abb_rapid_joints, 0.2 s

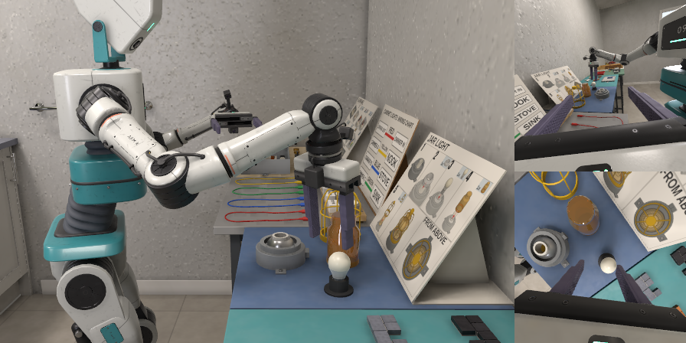R joints 43 61 -15 78 -115 108 -28, 479 -525 112, 12 7 -99, 45 -89 -1, 74. L joints 29 38 -11 93 -54 85 -64, 448 130 239, -7 -100 -7, -100 6 1, 128. Torso joints 381. Camera 103 -1356 475, 25 94 -24, 96 -26 -2
T_ROB_R: MoveAbsJ [43.5,60.6,-15.4,77.9,-115.0,107.6,-28.3], vmax, fine, tool0;
T_ROB_R: g_MoveTo 74.3;
T_ROB_L: MoveAbsJ [29.3,37.8,-11.0,92.6,-54.2,84.9,-64.5], vmax, fine, tool0;
T_ROB_L: g_MoveTo 128.0;
Set_torso [380.6];

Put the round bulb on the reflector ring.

T_ROB_R: MoveAbsJ [54.6,58.3,-27.6,68.0,-119.0,108.9,-34.5], vmax, fine, tool0;
T_ROB_L: MoveAbsJ [29.3,37.8,-10.9,92.6,-54.1,84.9,-64.5], vmax, fine, tool0;
